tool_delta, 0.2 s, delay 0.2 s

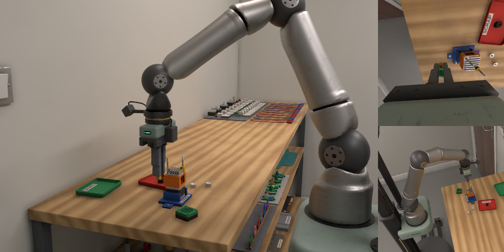R -76 304 946, -1 100 0, 37 1 93, 11. Camera 414, 0 20 98, 100 0 0

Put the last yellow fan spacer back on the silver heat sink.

R508560450500500500490
